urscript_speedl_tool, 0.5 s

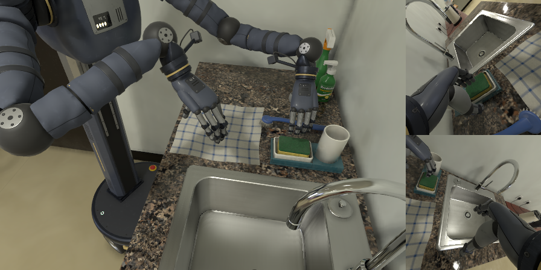R 2 450 502, 0 100 0, 80 0 -60, 96, tips 15 -12 123, 21 106 124, 4 106 125, -13 107 122, -28 104 102. L 283 570 638, 4 100 1, 20 -2 98, 60, tips 15 -8 124, 21 -84 125, 4 -82 125, -12 -83 122, -28 -85 109. Base. Camera 1589, 0 70 72, 100 0 0

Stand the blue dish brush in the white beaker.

speedl(in_tool([0.000, 0.000, 0.000, 0.00, 0.00, 0.00]), a=5) # right
rq_move(0) # right
set_thumb([0.000, 0.000, 0.000]) # right
set_index([0.000, 0.000, 0.000]) # right
set_middle([0.000, 0.000, 0.000]) # right
set_ring([0.000, 0.000, 0.000]) # right
set_little([0.000, 0.000, 0.000]) # right
speedl(in_tool([0.045, 0.185, 0.063, 0.02, 0.05, -0.14]), a=5) # left
rq_move(125) # left
set_thumb([0.000, -0.004, 0.000]) # left
set_index([0.000, 0.004, 0.001]) # left
set_middle([0.000, 0.005, 0.000]) # left
set_ring([0.000, 0.003, 0.000]) # left
set_little([0.000, 0.002, 0.001]) # left
set_base([0.000, 0.000, 0.000])
